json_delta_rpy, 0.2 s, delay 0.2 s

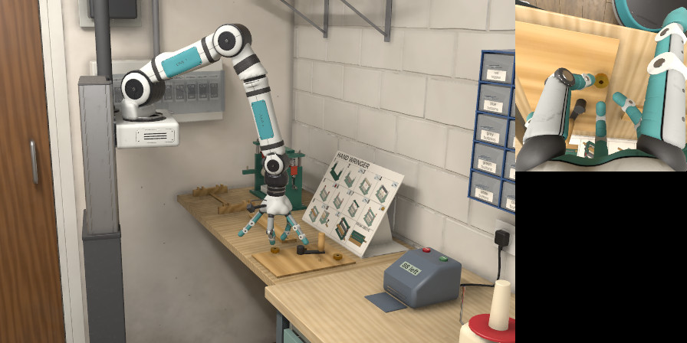R 451 -256 901, 0 0 -100, 57 82 0, 41, tips 0 -29 146, 109 -35 133, 17 23 147, -17 23 147, -113 -37 129. Base. Camera -77 -2045 1598, 24 94 -25, 97 -25 1

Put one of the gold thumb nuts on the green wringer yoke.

{"arm": {"position": {"x": -0.9, "y": -0.1, "z": -0.4}}}
